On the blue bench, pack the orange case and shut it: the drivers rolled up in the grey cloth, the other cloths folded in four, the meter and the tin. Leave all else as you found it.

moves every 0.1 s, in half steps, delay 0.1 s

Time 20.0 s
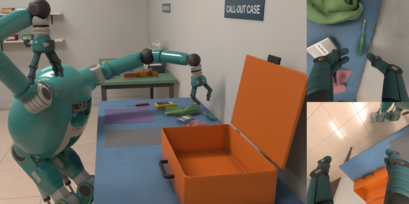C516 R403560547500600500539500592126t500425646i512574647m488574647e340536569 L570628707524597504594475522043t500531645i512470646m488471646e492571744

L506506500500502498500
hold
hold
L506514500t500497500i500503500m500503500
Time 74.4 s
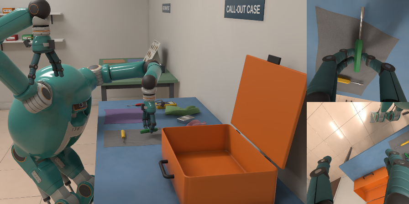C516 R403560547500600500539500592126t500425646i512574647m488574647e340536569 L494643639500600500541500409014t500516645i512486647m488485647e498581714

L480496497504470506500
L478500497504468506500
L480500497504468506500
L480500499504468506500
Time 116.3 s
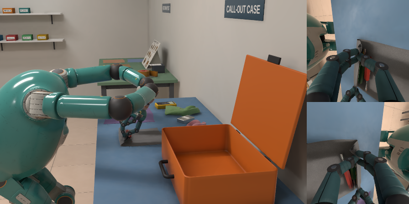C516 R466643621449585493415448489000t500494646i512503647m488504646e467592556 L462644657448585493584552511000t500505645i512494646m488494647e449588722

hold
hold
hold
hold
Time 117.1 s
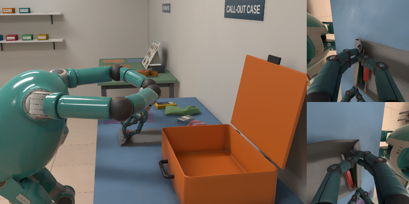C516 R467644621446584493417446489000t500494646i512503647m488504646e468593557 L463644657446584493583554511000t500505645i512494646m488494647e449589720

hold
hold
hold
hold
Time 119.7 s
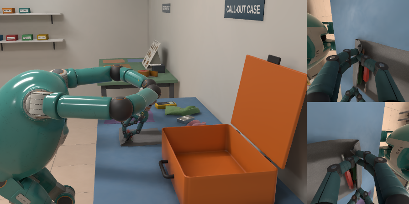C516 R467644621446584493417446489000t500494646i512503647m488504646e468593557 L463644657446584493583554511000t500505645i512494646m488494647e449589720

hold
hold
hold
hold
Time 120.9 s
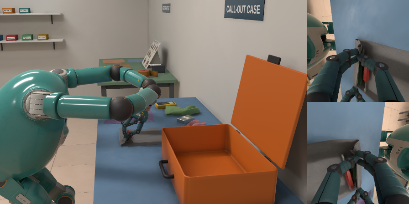C516 R467644621446584493417446489000t500494646i512503647m488504646e468593557 L463644657446584493583554511000t500505645i512494646m488494647e449589720

hold
hold
hold
hold
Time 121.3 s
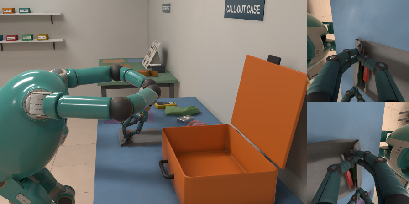C516 R467644621446584493417446489000t500494646i512503647m488504646e468593557 L463644657446584493583554511000t500505645i512494646m488494647e449589720

hold
R502500496498500502500 L500500502500500502500
R506500498 L504500502
R510500499498500504500 L510500505500500504500
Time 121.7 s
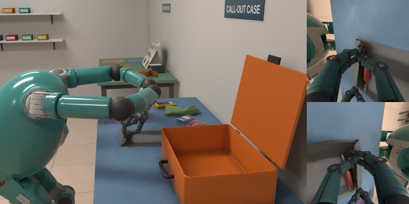C516 R468644621446584493417446489000t500494646i512503647m488504646e468593557 L463644657446584493583555511000t500505645i512494646m488494647e449589720

R512500499e502492508 L512500505
R512502499500500504500e502486508 L510500503502500504500
R510502499e503490510 L510500503
R510502499498500504500e501488510 L512500503500500504500
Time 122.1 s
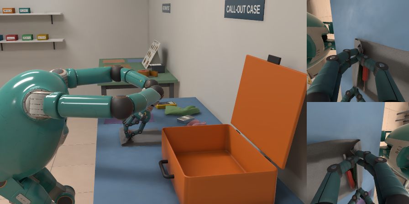C516 R470644622444582493418443489000t500494646i512503647m488504646e468592559 L465644657444582493582557511000t500505645i512494646m488494647e450590718

R512500501e503494514 L512500503500500504500
R512500501500500502500e502500508 L510502503500500504500
R506500498500498502500
L502500502
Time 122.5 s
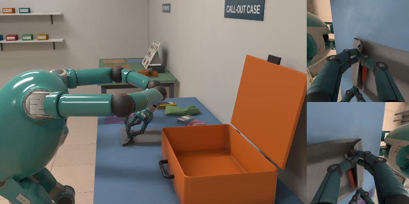C516 R472645622442581492420441490000t500494646i512503647m488504646e469591561 L467645657441581492580559511000t500505645i512494646m488494647e451591716

hold
hold
Rt500519489i500487493m500488494 L500498502t500482490i500511494m500514493
Rt500505495i500500497m500500498 Lt500497496i500500498m500502497
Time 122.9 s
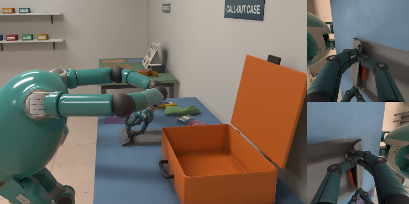C516 R472644622442581492420441489000t500494646i512503647m488504646e469591562 L467645657441580492580559511000t500505645i512494646m488494647e451591716

R502496498t500488499i500514500m500514500 L502496502t500513499i500488500m500488499
R502494498t500482500i500519500m500518501 L502494502t500519500i500484501m500483500
R504494500t500480501i500520501m500518501 L504494500t500520501i500484502m500482501
R504494502t500489501i500511501m500510501 L504494500t500511501i500491501m500490501
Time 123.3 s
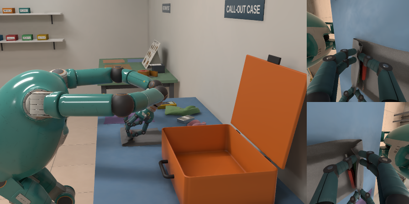C516 R472644622442581491420441489010t500486645i512513646m488514646e469591562 L468644658441580493580559511011t500514644i512485646m488486646e451591716

Rt500497500i500504500m500504500 L502496500i500497500m500497500
R500498500 Lt500500501
Lt500499500
hold
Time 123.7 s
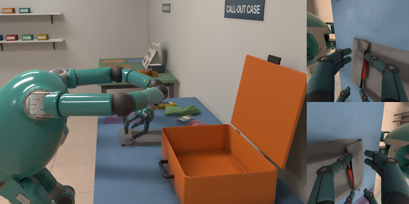C516 R473643622442581491420441489031t500475645i512523647m488523647e469590562 L468643658441581492580559511031t500525645i512477646m488477646e451590716

R502498500m500499500 L500498500500500498500t500503500i500496500m500497500
R512488501503502488500 L502488498501500486500t500512500i500488500m500488500
R522476501504502474500 L504476496504500474500t500520500i500480500m500480500
R526468502504500468500 L506470494504500468500t500524500i500476500m500476500
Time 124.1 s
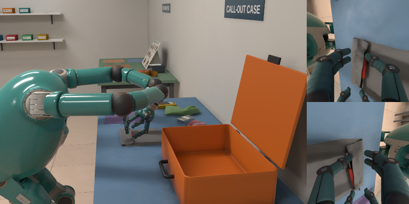C516 R474642622444583492418444489030t500476645i512523646m488523647e468589562 L469642657445583493582556511037t500528646i512474647m488474646e450589717

R526470502504500468500 L504472494504500468500
R532480498504500472500 L501480488504500472500e491460510
R536488496503500478500 L495492478503500478500e496474498
R536492496503500480500 L494498472503500480500e498484494
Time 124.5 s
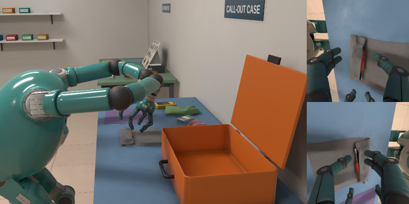C516 R481636622465593495407464488030t500476645i512523646m488523647e467582558 L470637656465594496593535512082t500550646i512451647m488451647e448580720

R536492496503500480500 L494498472501500480500e498484496
R536494496503500480500 L492498473501500480500
R536492494503500480500 L492498473503500480500
R536492494503500480500 L492498473503500482500
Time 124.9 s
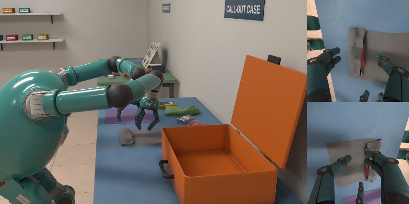C516 R490635621479598497403479487030t500476645i512523646m488523647e466580556 L469636650480598497597520513084t500551646i512450647m488450646e448576719

R538494494501500480500 L494496472503500482500
R538494496501500480500 L494498472501500480500
R534492496503500480500 L492498473501500480500
R522496497503500486500 L495498484501500488500
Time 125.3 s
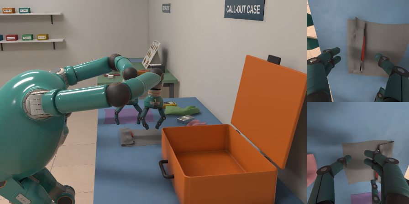C516 R498633620494600499401494487030t500476645i512523646m488523647e466578555 L467636644495600500599505513084t500551646i512450647m488450646e448573716

L498500494500500496500
hold
hold
hold
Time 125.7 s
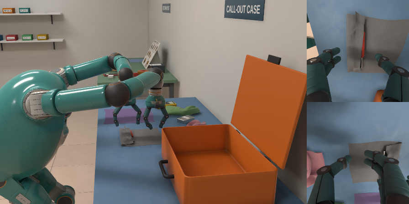C516 R501633620500600500401500487030t500476645i512523646m488523647e465578554 L467636642500600500599500513084t500551646i512450647m488450646e449572714

L498510498t500495500i500503500m500503500
L496522496i500502500
L496530494t500488499i500508500m500508500
L496530494t500499500i500502500m500502500
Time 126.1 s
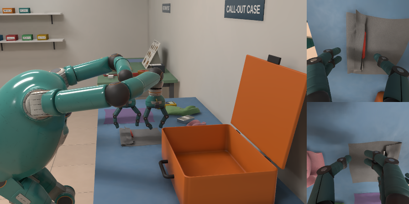C516 R501633620500600500401500487030t500476645i512523646m488523647e465578554 L466639641500600500599500513078t500547646i512452647m488452646e449573714

L494528494t500492500i500508500m500508500
L494526494t500503500i500500501m500499500
L498522496i500499500m500499500
L500518498i500498500
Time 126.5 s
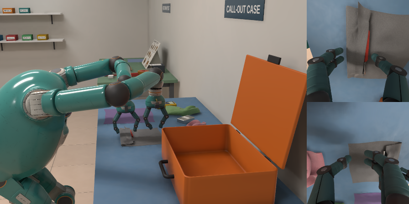C516 R501633620500600500401500487030t500476645i512523646m488523647e465578554 L465645640500600500599500513069t500543645i512457647m488457646e450576712

L500516500
L500514500
L500514500
L500514500
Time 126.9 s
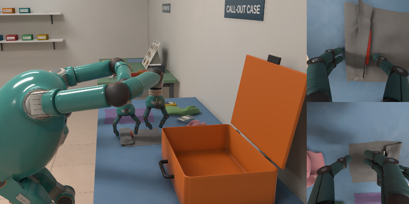C516 R501633620500600500401500487030t500476645i512523646m488523647e465578554 L465648640500600500599500513073t500546645i512455647m488455646e451578712

hold
L500502500
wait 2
L498500500t500492500i500507500m500508500
L496500500t500488500i500512500m500512500
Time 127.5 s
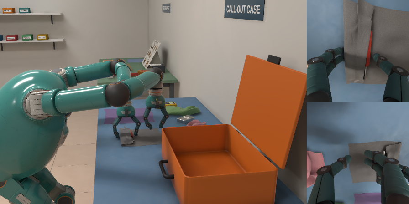C516 R501633620500600500401500487030t500476645i512523646m488523647e465578554 L465650640500600500599500513073t500545645i512455647m488455646e451579712

L496500500t500488500i500512500m500512500
L496500500t500488500i500512500m500512500
L494500500t500498500i500502500m500502500
L494500498t500494499i500504499m500504499
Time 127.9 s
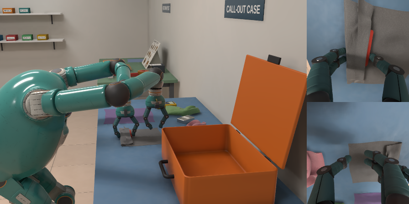C516 R501633620500600500401500487030t500476645i512523646m488523647e465578554 L464650640500600500599500513053t500536646i512466647m488465647e451579712

L494502498t500489498i500507499m500507499
L494502500i500508499m500508499
L492502500i500507499
hold
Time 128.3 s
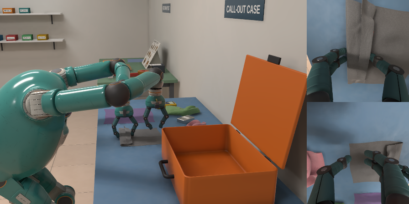C516 R501633620500600500401500487030t500476645i512523646m488523647e465578554 L463650639500600500599500513052t500535646i512466647m488466647e451579712

L496502500i500507498
hold
hold
Lt500489498
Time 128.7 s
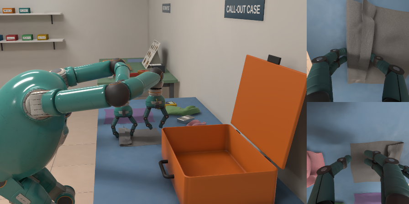C516 R501633620500600500401500487030t500476645i512523646m488523647e465578554 L462650639500600500599500513052t500535646i512467646m488466647e451579712

hold
hold
hold
hold
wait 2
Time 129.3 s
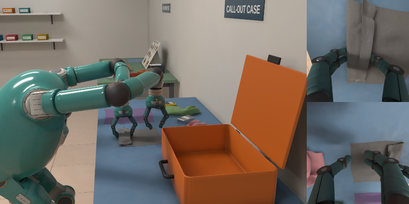C516 R501633620500600500401500487030t500476645i512523646m488523647e465578554 L462650639500600500599500513052t500535645i512467646m488466647e451579712

hold
hold
hold
hold
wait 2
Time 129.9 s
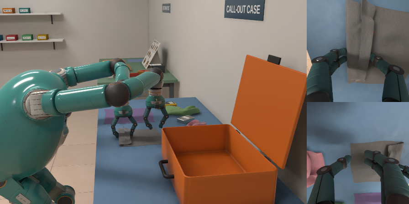C516 R501633620500600500401500487030t500476645i512523646m488523647e465578554 L462650639500600500599500513051t500535645i512467646m488466647e451579712

Lt500493499i500504500m500505499
L500502500t500501500i500497501m500498500
Lt500508500i500491500m500492500
Lt500510500i500490500m500491500
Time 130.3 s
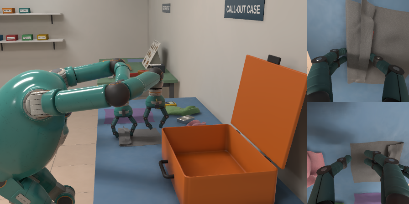C516 R501633620500600500401500487030t500476645i512523646m488523647e465578554 L462650639500600500599500513053t500536645i512466647m488465647e451579712

Lt500509500m500492500
Lt500504500
hold
hold
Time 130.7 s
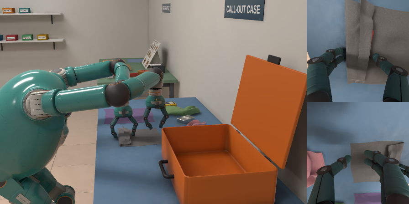C516 R501633620500600500401500487030t500476645i512523646m488523647e465578554 L462650639500600500599500513072t500545645i512456647m488456647e451579712

hold
hold
hold
L500498500
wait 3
L502490500
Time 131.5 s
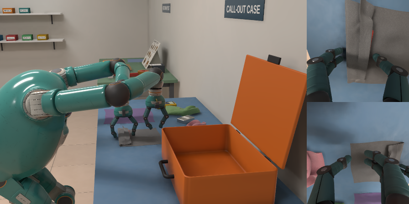C516 R501633620500600500401500487030t500476645i512523646m488523647e465578554 L462650639500600500599500513072t500545645i512456647m488456647e451579712

L502478500
L500474500
L500476502
L502474502
